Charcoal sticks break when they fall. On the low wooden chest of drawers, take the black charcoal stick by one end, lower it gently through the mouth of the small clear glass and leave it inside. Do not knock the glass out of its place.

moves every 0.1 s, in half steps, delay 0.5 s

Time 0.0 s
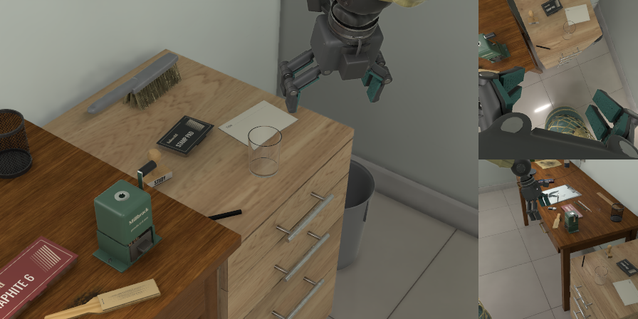C539 R527665492491595530597502523112e599558387

hold
R498504504499502503500
R494510509500508504500
R489520516499514505500
R481528523496518509500
R478536532497524514500
R477544535496528516500
R474550535496530516500e448508541
R474552537496532516500e444510543
R474552537493532516500e447512547
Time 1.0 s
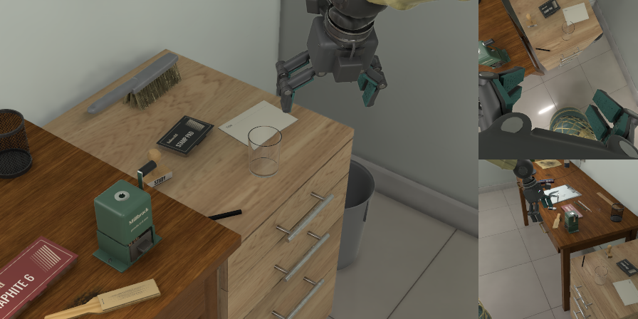C539 R524669495489595530599507514112e595559391

R475554536493532516491e449514550
R477554535494534513500
R476556533493534511479
R475558532492534510500
R478560532494534509483
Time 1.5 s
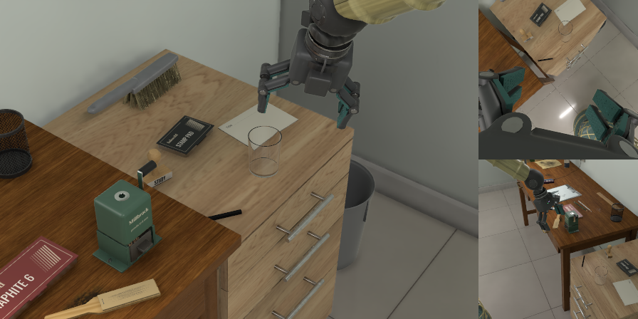C539 R517683505484595528597521485112e580561403

R477560531493534507500e430536536
R478560530493534504481
R480558529493534500500
R482558528492534498484
R482558525493534497500
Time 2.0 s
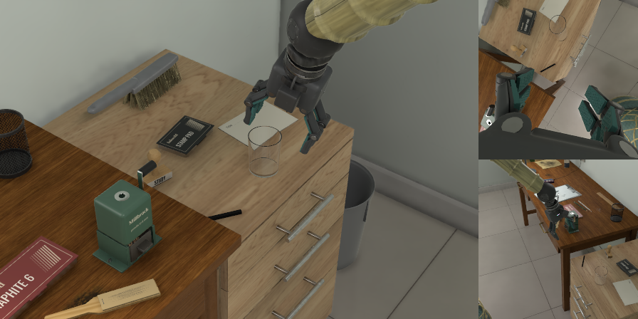C539 R511699515483595527584528453079e564567416

R484560524493534493489e410574499
R483560522495534489500
R483560522497532488494
R486562523498532485500
R486568523498530485500e417604502
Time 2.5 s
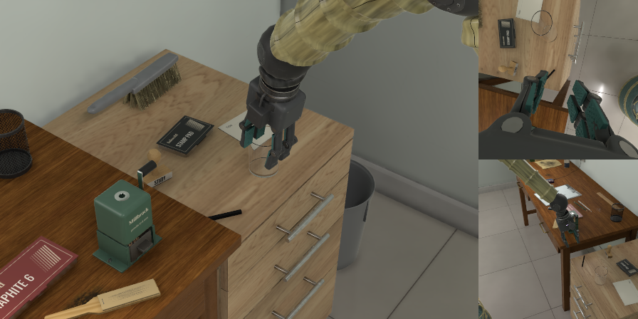C539 R505715522492597524564523427047e543581422

R483572522498524485500e427602507
R485570521499518487500e443590514
R490564518501512490500e459570518
R491556512501508495500e472552519
R494544509e480540517
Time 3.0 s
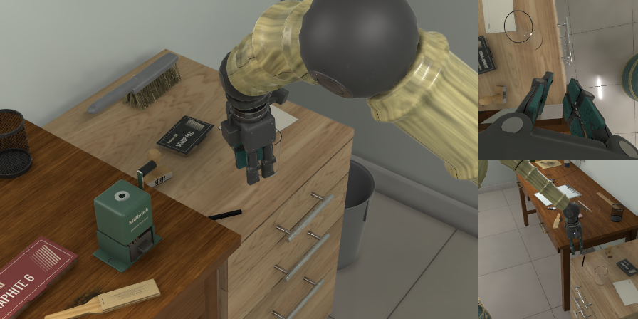C539 R501733529512597520541513410030e519606421

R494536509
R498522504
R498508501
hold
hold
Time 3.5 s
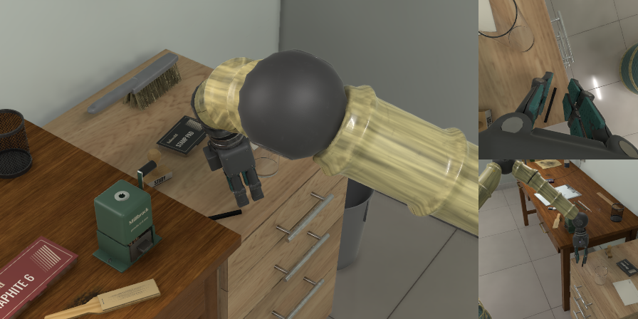C539 R498749533522596518532510406030e508625425

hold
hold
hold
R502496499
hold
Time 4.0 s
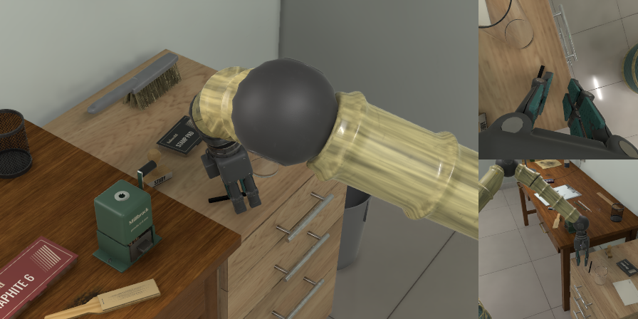C539 R498752534522596518532510406030e507627427

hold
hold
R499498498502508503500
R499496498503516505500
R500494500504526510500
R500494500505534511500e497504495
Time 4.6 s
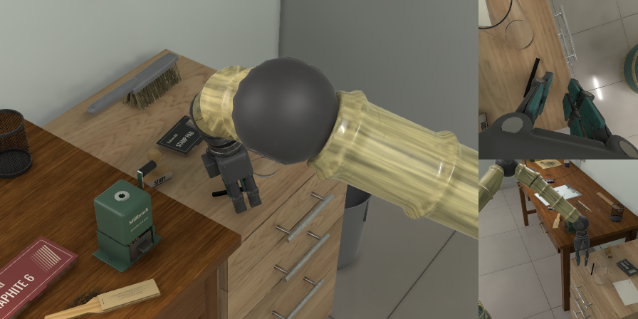C539 R498752534521596518532510406030e507627427

R498494501507542515500
R495492503506550517500e496508493
R494492506504556518500e495510496
R494494506504558518500e495510496
R493494507504560518500e496510498
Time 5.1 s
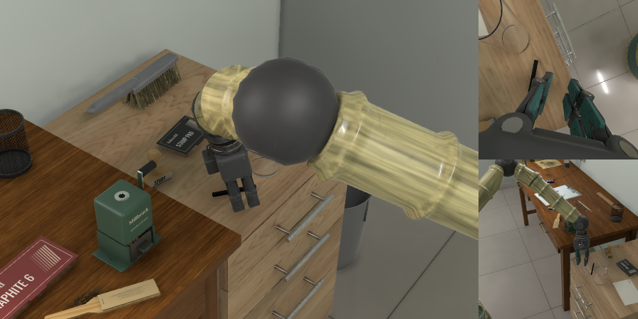C539 R498751534518597517514514402030e507627426

R491492508504560518500e496510498
R489492509503560520500e497508502
R487494510502560518500
R487498510500562519500
R487498510499562517500e496512509
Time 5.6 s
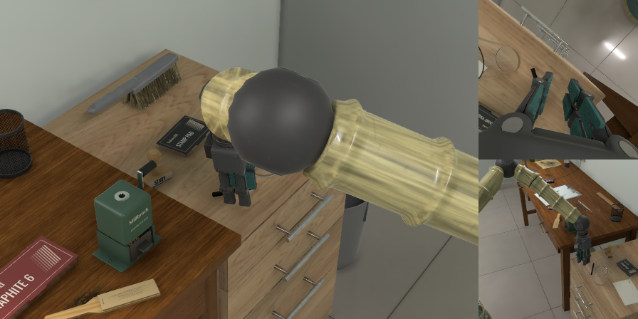C539 R496750536510598514461517410030e506629425

R488498512497562518500e495514508
R486498511496560516500e496512512
R486498511496560516500e497508514
R487500513494560518500e498508513
R487500513493560516500e499508514
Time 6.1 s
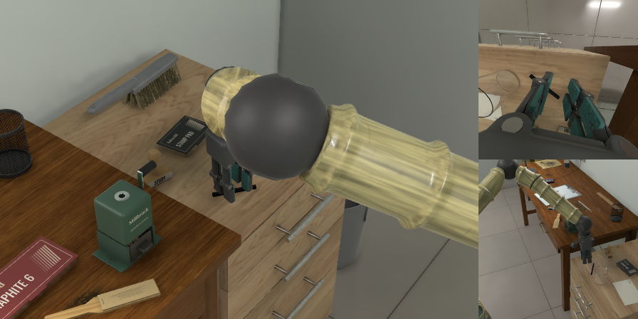C539 R492749538501599511416507447030e505632426

R488500512492562514500e499506514
R487502510491562515500e499504514
R489502509491560515500e499504514
R489504509489560516500e500504516
R489504509488560515500e502502518
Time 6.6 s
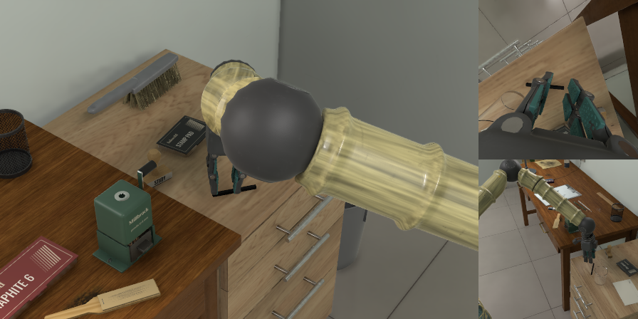C539 R489749542492599509400492501030e504635430

R491504508485560514500e502502518
R493504507485560514500e503500517
R496506505487556513500e503498512
R497506502487552513500
R496504500487542510500
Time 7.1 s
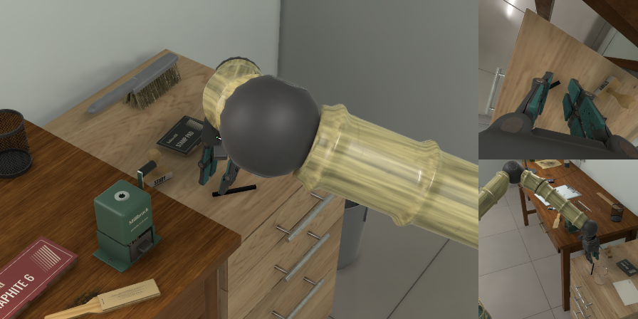C539 R485750545483598506419483556030e504636434

R498502501488534507500e501502509
R500502500491526505500
R500502500495518503500
R502500499497510502500
hold
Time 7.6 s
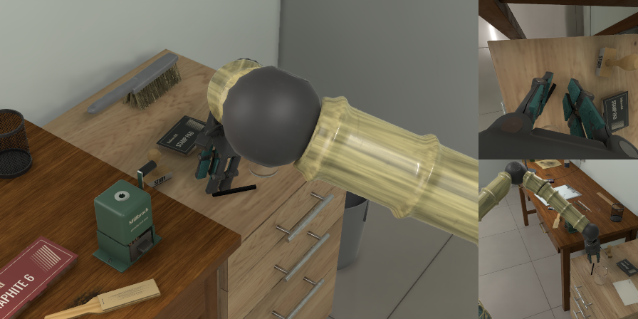C539 R484752546474597504459486590030e505636438

hold
hold
R495504496
R491512494500500500496
R490518492500502500500
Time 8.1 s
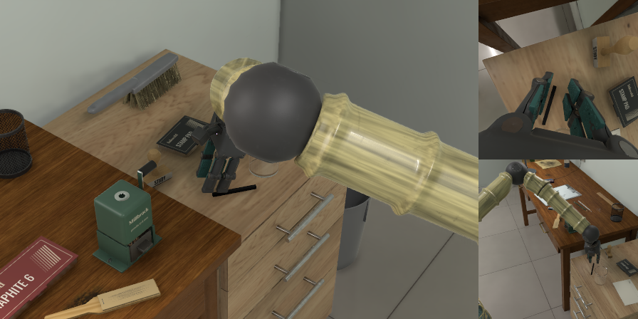C539 R484752546472596503473490596030e505636439

R492520495500504500490
R495518496
R498516497
R499512498
R499508498e496510498
hold
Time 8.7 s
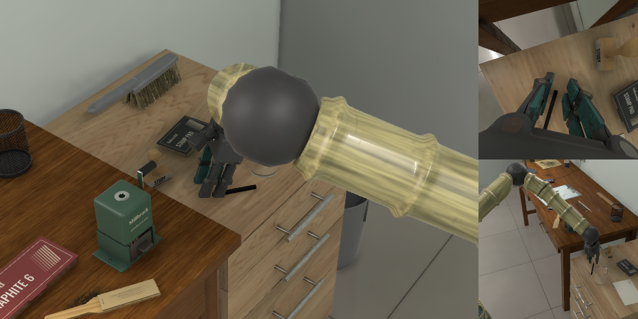C539 R482756545473596503474490596018e504638439

hold
R500506500501500502489
hold
hold
R500504500
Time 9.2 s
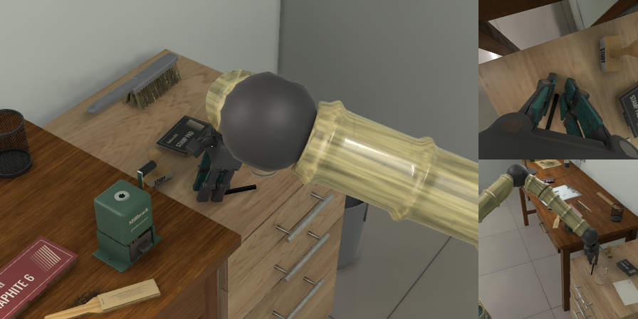C539 R482758544473596503474490596018e503640439

hold
hold
R501492502499502503500
R502482503501504506500
R504472507501508513500
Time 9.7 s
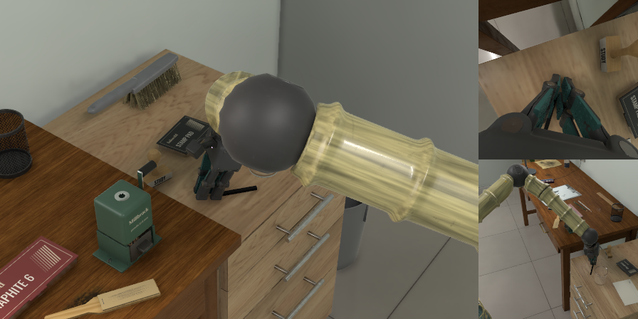C539 R481759544472596503475489596006e503640439

R502464508503512520500e517462508
R507458512503516524500e521454508
R506450513503518528500e526446512
R511444514504520530500e530442514
R514442515504520530500e531444512
R516444514503520531500e531450512
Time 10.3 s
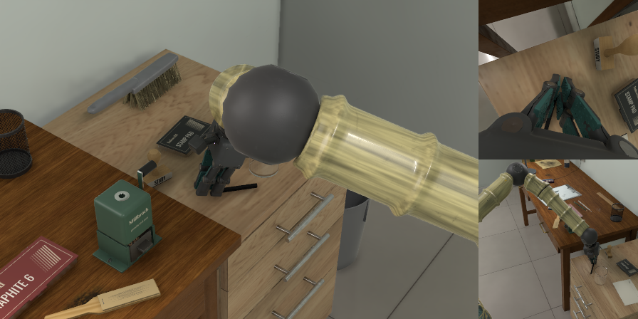C539 R482755546466594505480487597006e506634441

R517444516503520531500e531454512
R518446515504520530500e528458511
R518446515505520532500e525462510
R521448515504520533500e523468511
R525450518503520531500e523472511
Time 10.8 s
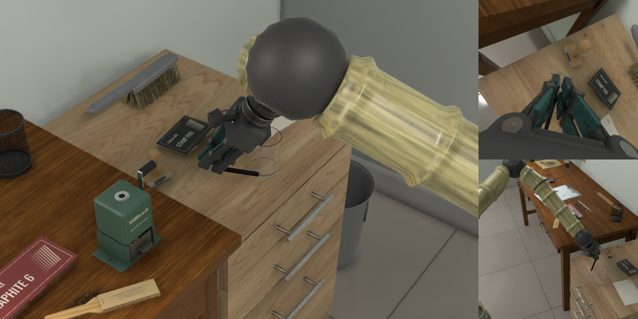C539 R484741549444581516501482598006e513619444

R529452520504520530500
R530454519504520530500
R532458522503520531500
R535464526503520531500
R537470529504520530500e513494529
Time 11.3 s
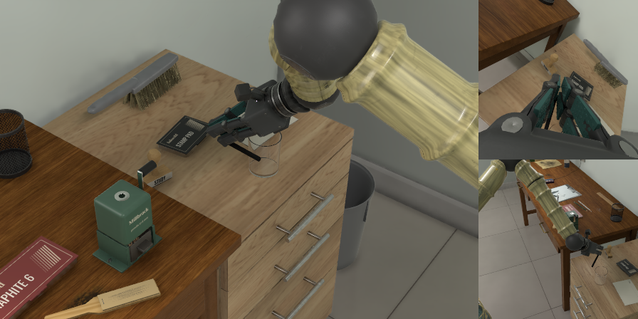C539 R489727554427561530525483595006e521609447

R537474529504520530500e510500531
R538484531504518526500
R534492533504514521500
R524506528502510515500
R514514519502506511500
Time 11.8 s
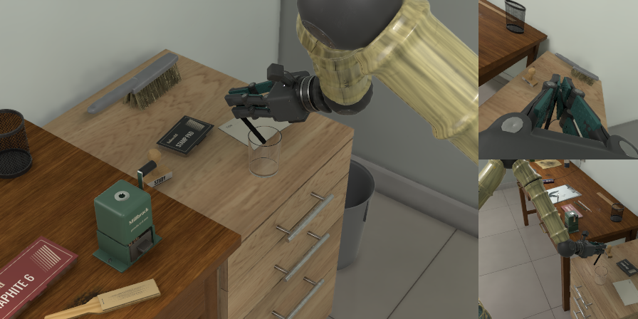C539 R498716560420539546547491588006e526605453

R507512507
R503504501
hold
hold
R502508499
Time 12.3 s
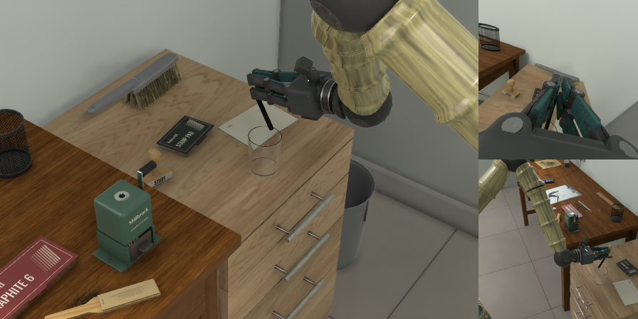C539 R506714569421522558559500581006e529607464

R502518499
R502526496
R502532496499500498500
R503536498e488528515
R505540497e487532517
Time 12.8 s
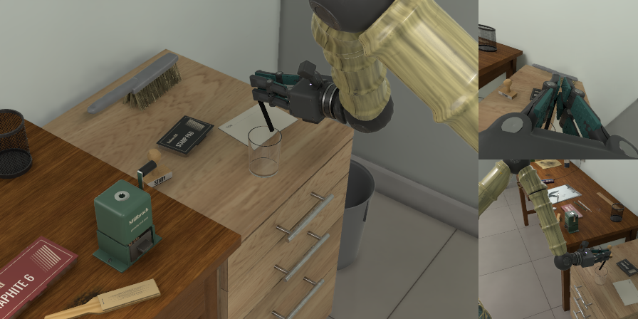C539 R507715569421521558560500580006e529608465

R504544495e489532521
R504540495e492530521
R504536495e493526519
R505532497e494524518
R503526498e494520513
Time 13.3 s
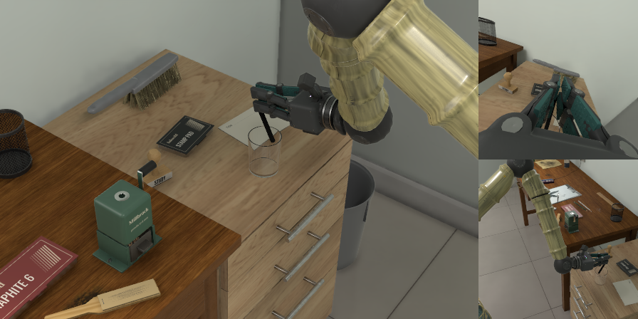C539 R507724569422521558560500580006e526614469

R501520497
R501512497
R502508499
hold
hold
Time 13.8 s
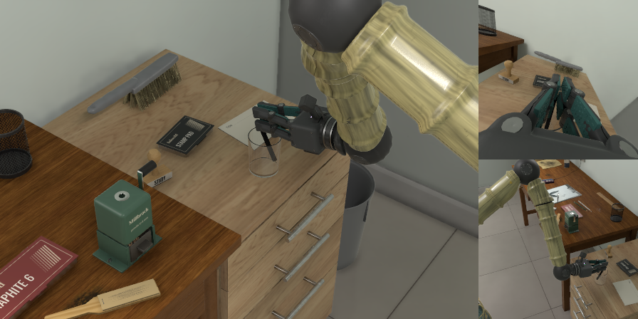C539 R509734568422521558560500580006e524621474

hold
hold
hold
R502498499500500500509
hold
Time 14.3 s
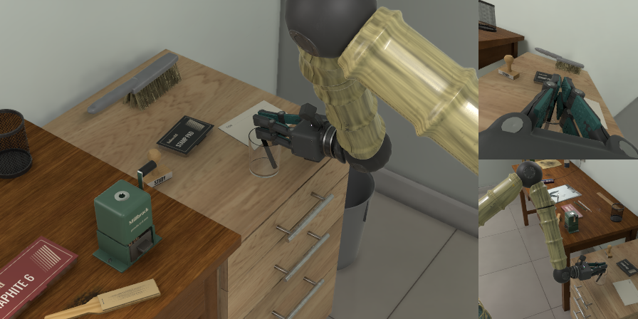C539 R509737568422521558560500580006e524623475

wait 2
R501494497
R502484496
R506468494499500498509
R513456490497500495500
R520446483492500491540e511446453
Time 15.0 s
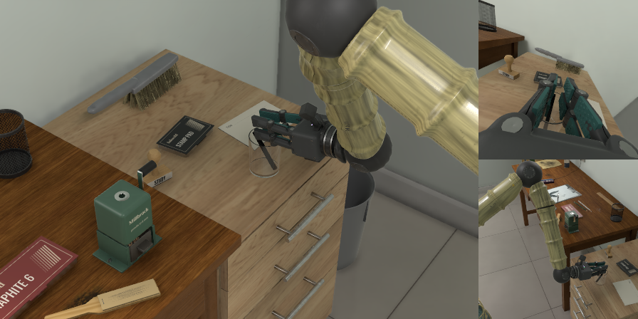C539 R509737568422521558560500580016e524623475

R530436477487500482540e517430436
R537434473485500479540e523424430
R539440472486500481540
R532456476489500486540
R525468483495500491525
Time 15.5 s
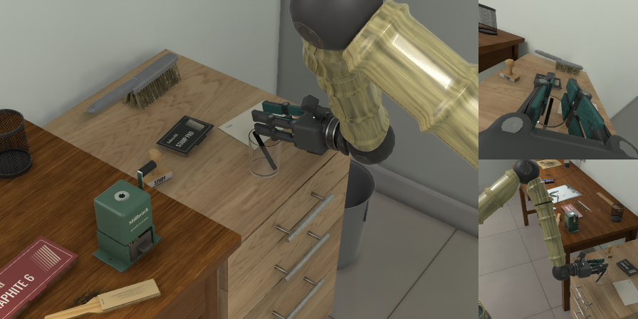C539 R511730566422525558560500580028e526614469

R516480488498500497500
R507492493
hold
hold
hold
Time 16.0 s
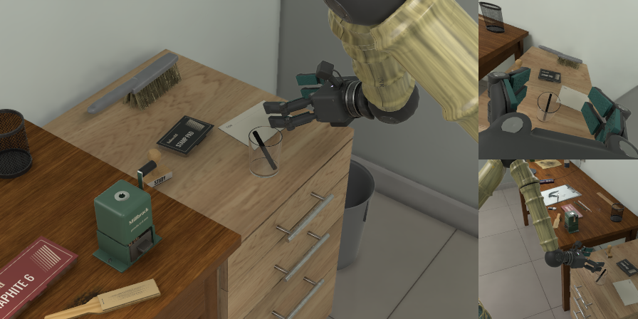C539 R520716560427543553559500581112e533598455

hold
hold
hold
hold
hold
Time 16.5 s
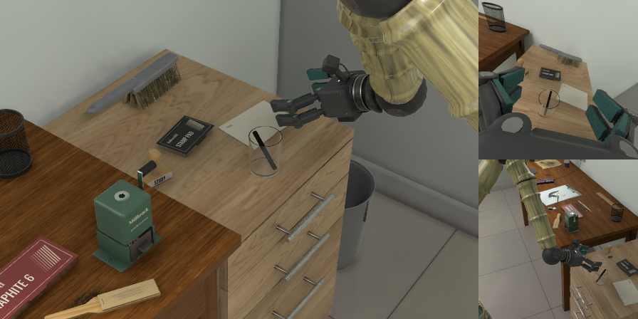C539 R521714559427544553559500581112e533597454

hold
hold
hold
hold
hold
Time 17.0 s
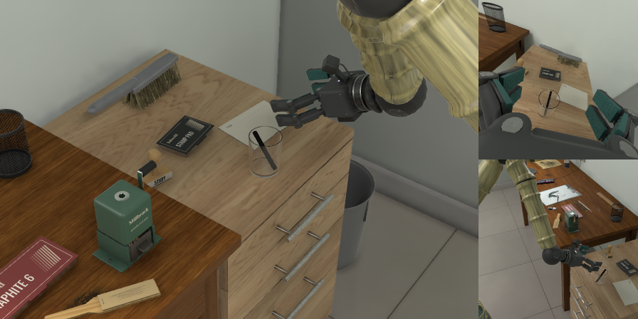C539 R521714559427544553559500581112e533597454

hold
hold
hold
hold
hold
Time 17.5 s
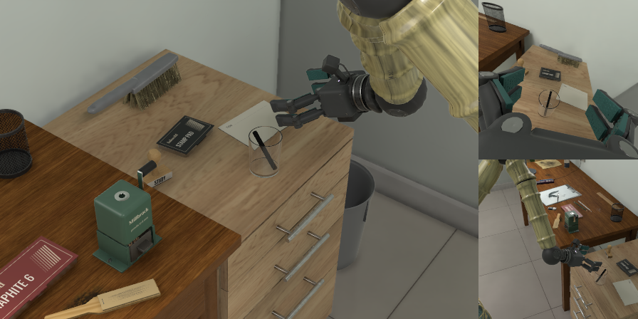C539 R521714559427544553559500581112e533597454

done
